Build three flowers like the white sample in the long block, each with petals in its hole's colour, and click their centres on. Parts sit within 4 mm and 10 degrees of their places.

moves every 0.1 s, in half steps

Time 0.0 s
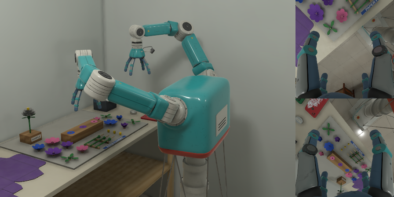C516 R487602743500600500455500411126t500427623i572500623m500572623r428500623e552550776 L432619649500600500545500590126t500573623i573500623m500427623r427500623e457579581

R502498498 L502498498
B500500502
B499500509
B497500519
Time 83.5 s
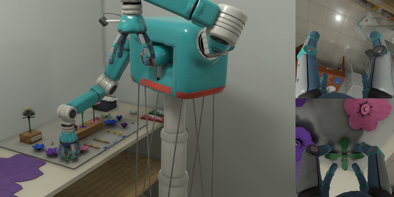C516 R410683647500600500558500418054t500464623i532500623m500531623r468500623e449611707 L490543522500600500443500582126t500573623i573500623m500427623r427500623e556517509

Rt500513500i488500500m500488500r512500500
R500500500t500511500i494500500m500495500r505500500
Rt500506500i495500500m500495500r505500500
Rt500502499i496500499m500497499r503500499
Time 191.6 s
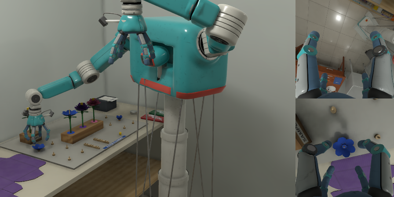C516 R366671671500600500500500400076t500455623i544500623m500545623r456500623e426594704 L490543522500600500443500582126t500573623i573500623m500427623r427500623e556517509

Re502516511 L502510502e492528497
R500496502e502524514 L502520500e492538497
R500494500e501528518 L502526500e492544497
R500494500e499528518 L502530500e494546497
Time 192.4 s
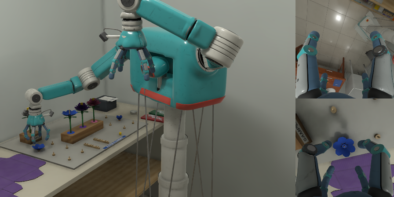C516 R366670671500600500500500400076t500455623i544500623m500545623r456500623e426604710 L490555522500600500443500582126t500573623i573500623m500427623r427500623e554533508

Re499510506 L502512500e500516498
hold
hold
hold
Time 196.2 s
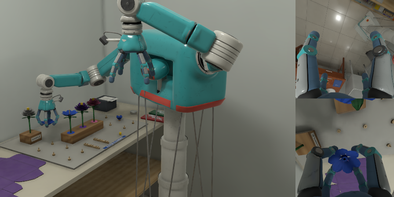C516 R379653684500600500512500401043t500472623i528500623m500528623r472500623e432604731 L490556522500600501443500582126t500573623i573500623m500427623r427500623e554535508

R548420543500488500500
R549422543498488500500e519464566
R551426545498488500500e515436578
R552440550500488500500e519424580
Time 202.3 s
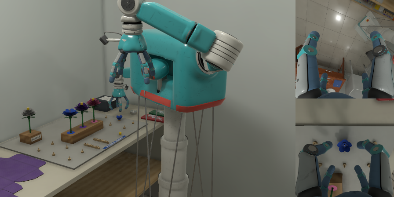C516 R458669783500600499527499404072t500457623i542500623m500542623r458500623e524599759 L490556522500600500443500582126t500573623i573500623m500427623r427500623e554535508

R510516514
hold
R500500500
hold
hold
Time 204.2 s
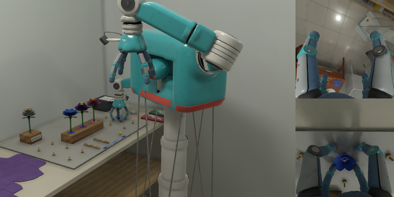C516 R458685783500600500527500404055t500466623i534500623m500534623r465500623e520606756 L490556522500600500443500582126t500573623i573500623m500427623r427500623e554535508

Rt500512500i488500500m500488500r512500500
Rt500511500i489500500m500489500r512500500
Rt500504499i494500499m500494499r506500499
Rt500502500i497500500m500498500r502500500
Rt500503499i496500499m500497499r504500499
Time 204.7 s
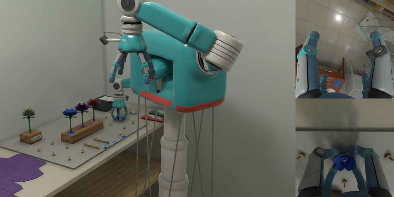C516 R458685783500600500527500404033t500477623i523500623m500523623r477500623e520606756 L490556522500600500443500582126t500573623i573500623m500427623r427500623e554535508

R500494500t500504499i495500499m500496499r504500499
R500482500t500501500i498500500m500498500r502500500
R500468500t500499501i501500501m500500501r499500501
R500456498
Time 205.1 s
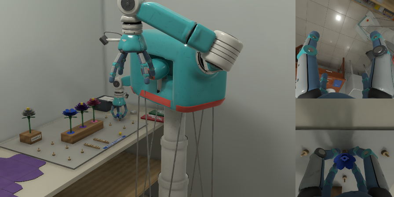C516 R458681783500600500527500404030t500478623i521500623m500521623r479500623e521604757 L490556522500600500443500582126t500573623i573500623m500427623r427500623e554535508

R493440491
R482424477i501500500e510480510
R472414463e504484511
R467412456
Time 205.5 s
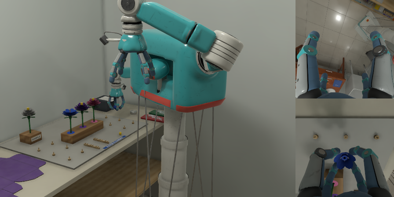C516 R453664777500600500527500404031t500478623i522500623m500522623r478500623e523600759 L490556522500600500443500582126t500573623i573500623m500427623r427500623e554535508

R463412453
R462414451
R460416449498500502500
R457422442e460500518
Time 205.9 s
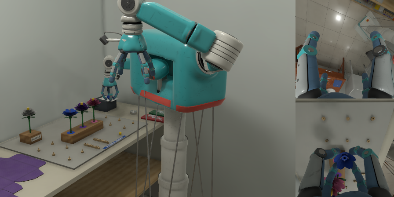C516 R445645766500600500527500404031t500478623i522500623m500522623r478500623e518596764 L490556522500600500443500582126t500573623i573500623m500427623r427500623e554535508

R452430435e444508517
R447442430e432494527
R442458425e422468539
R439474419e410464537
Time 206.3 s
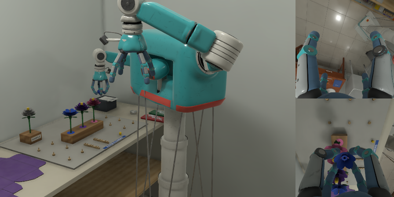C516 R433634750500600501527501404031t500478623i522500623m500522623r478500623e504594770 L490556522500600500443500582126t500573623i573500623m500427623r427500623e554535508

R437484416e402470528
R436492414498500502500e396470517
R436498414e394476504
R437498416498500500500e392490490
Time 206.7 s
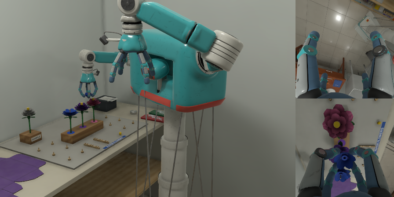C516 R419633731500600500527500404031t500478623i522500623m500522623r478500623e481587774 L490556522500600500443500582126t500573623i573500623m500427623r427500623e554535508

R437498416e389484483
R438498414e391486473
R441496419
R446496426
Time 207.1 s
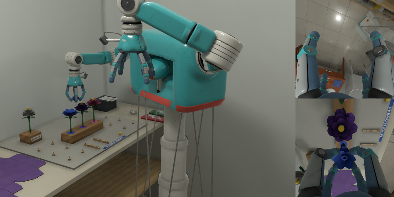C516 R406633713500600501527501404031t500478623i522500623m500522623r478500623e457585768 L490556522500600500443500582126t500573623i573500623m500427623r427500623e554535508

R457498442498500502500
R470498460
R485496479
hold
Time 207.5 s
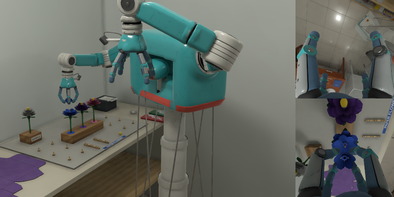C516 R400633706500600500527500404031t500478623i522500623m500522623r478500623e447587761 L490556522500600500443500582126t500573623i573500623m500427623r427500623e554535508

R500498500
hold
R502498500
hold
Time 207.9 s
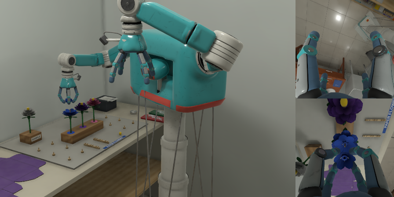C516 R400633705500600500527500404031t500478623i522500623m500522623r478500623e447587761 L490556522500600500443500582126t500573623i573500623m500427623r427500623e554535508

hold
R504498501
hold
hold
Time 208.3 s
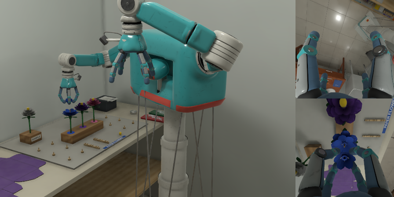C516 R401633705500600500527500404031t500478623i522500623m500522623r478500623e447587761 L490556522500600500443500582126t500573623i573500623m500427623r427500623e554535508

hold
hold
R501508504
R503520507500502498500
R505530507
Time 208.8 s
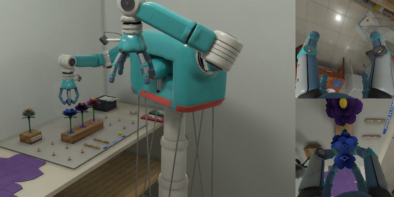C516 R401636706500600500527500404031t500478623i522500623m500522623r478500623e448588761 L490556522500600500443500582126t500573623i573500623m500427623r427500623e554535508

R503532507
R501526504
R502520502500498500500
R502514500
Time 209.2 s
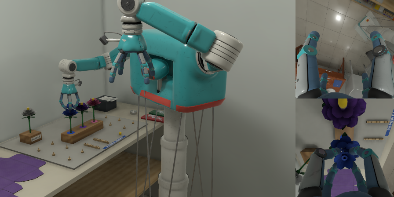C516 R401642707501600500527500404031t500478623i522500623m500522623r478500623e449590761 L490556522500600500443500582126t500573623i573500623m500427623r427500623e554535508

R502510500
R500506500
hold
hold
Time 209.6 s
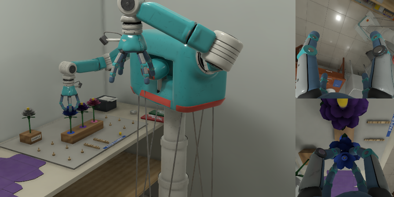C516 R401644707501600500527500404031t500478623i522500623m500522623r478500623e450591761 L490556522500600500443500582126t500573623i573500623m500427623r427500623e554535508

hold
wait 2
R500496502
hold
hold
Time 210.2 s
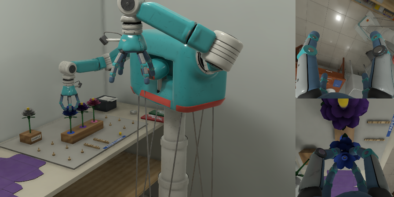C516 R401644707501600500527500404031t500478623i522500623m500522623r478500623e449591761 L490556522500600500443500582126t500573623i573500623m500427623r427500623e554535508

hold
hold
Rt500496500i504500500m500504500r496500500
Rt500489500i511500500m500511500r489500500
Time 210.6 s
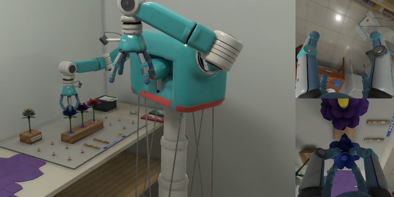C516 R401644707501600500527500404032t500477623i522500623m500522623r478500623e449591761 L490556522500600500443500582126t500573623i573500623m500427623r427500623e554535508

hold
hold
hold
Ri503500500r497500500
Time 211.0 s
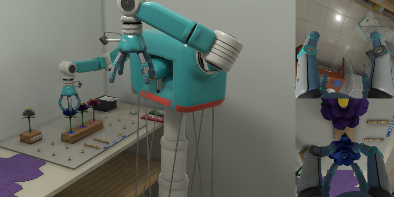C516 R401644707501600500527500404052t500467623i531500623m500532623r469500623e449591761 L490556522500600500443500582126t500573623i573500623m500427623r427500623e554535508

R502496500
R502488500
R502472500
R504450501i499500500e493486503
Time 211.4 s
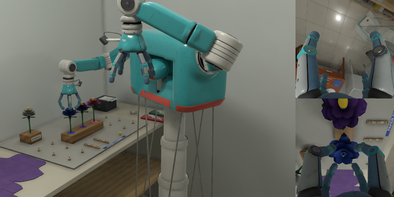C516 R401641707501600500527500404052t500467623i533500623m500533623r467500623e449589761 L490556522500600500443500582126t500573623i573500623m500427623r427500623e554535508

R512436502500498500500e498480510
R545456512500486500500e524480524
R578488521500474500500r501500500
R593516526500468500500
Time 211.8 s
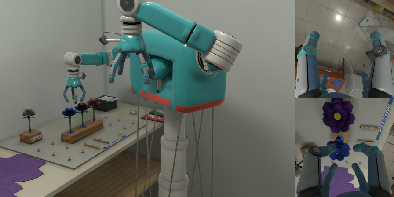C516 R410633709501600500537500407052t500467623i532500623m500533623r467500623e455585766 L490557522500600501443500582126t500573623i573500623m500427623r427500623e554535508

R591532526500466500500
R585546525500466500500
R579554524502468500500
R578560521502468500500i501500500
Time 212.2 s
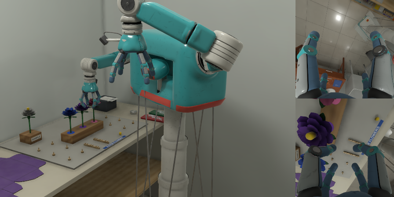C516 R429642715500600500559500419052t500467623i532500623m500533623r468500623e471584774 L490556522500600501443500582126t500573623i573500623m500427623r427500623e554535508

R576562521500468500500
R575562523500468500500e567496511
R575560523500468500500e563492509
R575562523500468500500e558490506
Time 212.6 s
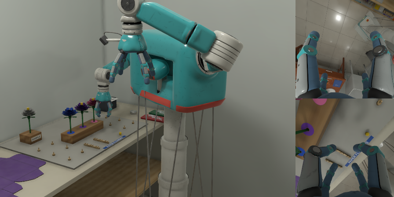C516 R446656719500600500577500436052t500467623i533500623m500533623r468500623e486582777 L490556522500600500443500582126t500573623i573500623m500427623r427500623e554535508

R575560523502468500500e548488504
R570556520502472500500e542494501
R562548517500476498500e536496500
R544534514500482498500
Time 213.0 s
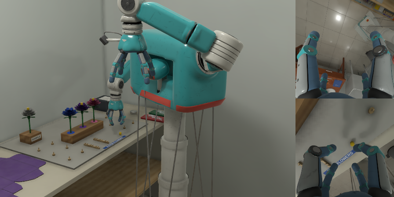C516 R461669723500600500589500454052t500467623i533500623m500533623r468500623e496580777 L490556522500600500443500582126t500573623i573500623m500427623r427500623e554535508

R527520509500488500500
R511508504
hold
R500498500
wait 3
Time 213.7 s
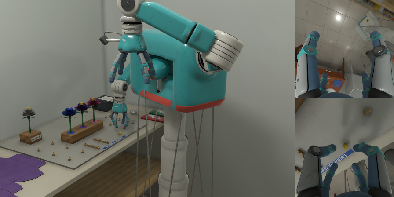C516 R464672724500600500591500458052t500467623i533500623m500533623r468500623e497580777 L490556522500600500443500582126t500573623i573500623m500427623r427500623e554535508

hold
R498500500
hold
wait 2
R504510503t500509500i492500500m500491500r508500500
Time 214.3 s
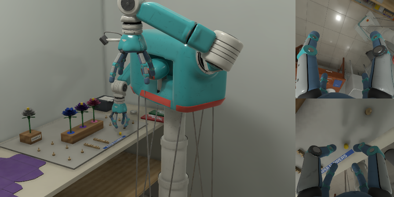C516 R464672724500600500591500458052t500467623i533500623m500533623r468500623e497580777 L490556522500600500443500582126t500573623i573500623m500427623r427500623e554535508

R505524505t500513500i488500500m500488500r512500500
R503536507i488500500m500489500r511500500
R503542505t500504499i495500499m500495499r505500499
R502536502t500504498i494500498m500493498r506500498
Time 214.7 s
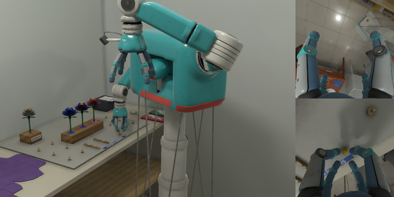C516 R465680725500600500591500458030t500479623i522500623m500522623r478500623e498585775 L490556522500600500443500582126t500573623i573500623m500427623r427500623e554535508

R502526500t500502499i498500499m500497499r502500499
R502512500t500504499i495500499m500495498r504500499
Ri497500499m500497499
hold
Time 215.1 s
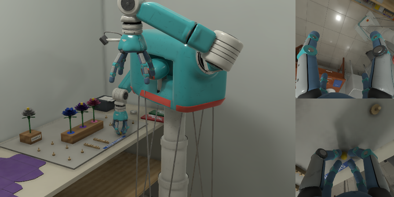C516 R465684725500600500591500458021t500483622i518500621m500517621r482500622e498587774 L490556522500600500443500582126t500573623i573500623m500427623r427500623e554535508

Rt500497501i503500501m500503501r497500501
Rt500501502i500500502m500500502r501500502
R500498500i499500502m500499502
Rt500504501i497500501m500497501r503500501
Rt500506500i495500500m500495500r505500500
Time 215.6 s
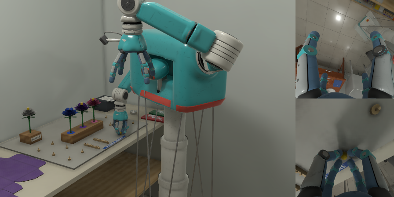C516 R465684725500600500591500458018t500485624i517500623m500516623r483500624e498587774 L490556522500600500443500582126t500573623i573500623m500427623r427500623e554535508

Rt500506500i494500500m500494500r506500500
Rt500506500i494500500m500495500r506500500
Rt500502500i494500500r506500500
Rt500505497i495500497m500493497r506500497
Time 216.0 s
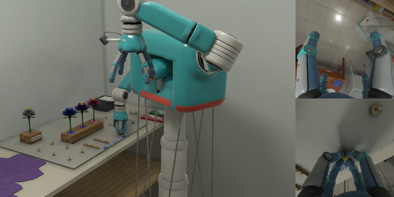C516 R465683725500600500591500458011t500489624i513500624m500513624r488500624e498587774 L490556522500600500443500582126t500573623i573500623m500427623r427500623e554535508

Rt500511493i487500491m500485491r513500491
Rt500514491i482500488m500480487r518500488
R500496500t500514491i481500488m500479486r519500487e506502499
R500484500t500515491i480500488m500478486r520500487e506494503
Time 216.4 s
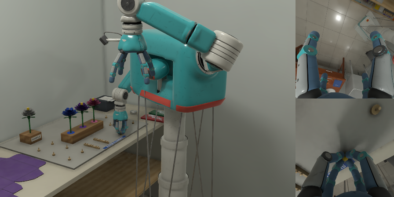C516 R465683725500600500591500458008t500490623i511500622m500512623r489500622e498587774 L490556522500600500443500582126t500573623i573500623m500427623r427500623e554535508

R496468499m500478486e501484508
R481446495500508500500
R462430487500518500500
R441424480500526500500
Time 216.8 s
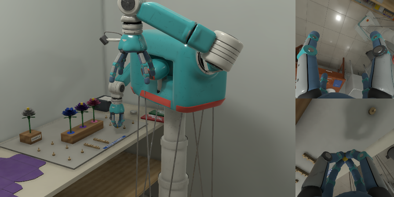C516 R459671724500600500587500450008t500490623i511500622m500512623r490500622e496583776 L490556522500600500443500582126t500573623i573500623m500427623r427500623e554535508

R425426475500530500500
R419426474498532500500e450512496
R419426474498534500500e447516491
R419428474500534500500e437516489
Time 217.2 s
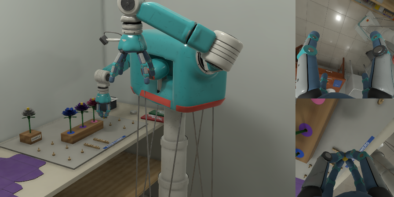C516 R441655718500600500572499431008t500490623i511500622m500512623r490500622e485584776 L490556522500600500443500582126t500573623i573500623m500427623r427500623e554535508

R419428474500534502500e432516484 L502498500
R419428476500534502500e428514480
R417430476498534500500
R413438473498534500500
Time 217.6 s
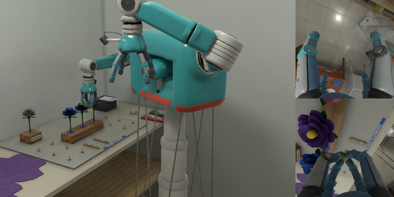C516 R423640712500600500552500414008t500490623i511500622m500512623r490500622e469587771 L490556522500600500443500582126t500573623i573500623m500427623r427500623e554535508

R409450472500534500500
R409464472500534500500
R415476473498530500500
R436488481498520502500e446484474
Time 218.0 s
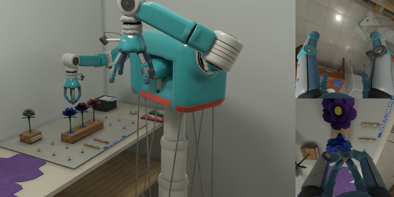C516 R404633706501600499530499405008t500490623i511500622m500512623r490500622e451588763 L490557522500600500443500582126t500573623i573500623m500427623r427500623e554535508

R461494489500512502500e466480488
R485496495500506500500m500477485r519500488
R496498499500502500500
hold
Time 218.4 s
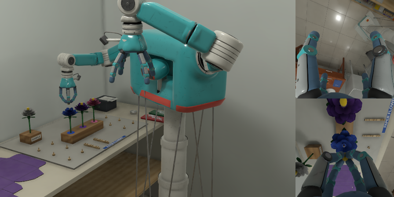C516 R400633705500600500526500404008t500490623i511500622m500512623r489500622e446586761 L490556522500600500443500582126t500573623i573500623m500427623r427500623e554535508

hold
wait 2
R504498501
hold
hold
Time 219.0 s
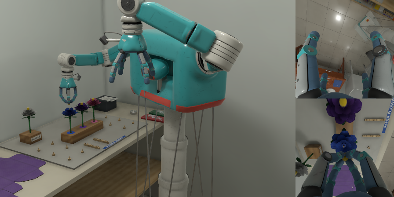C516 R400633705500600500527500404008t500490623i511500622m500512623r489500622e446586761 L490556522500600500443500582126t500573623i573500623m500427623r427500623e554535508

hold
R501506504
R501514508
R502522511
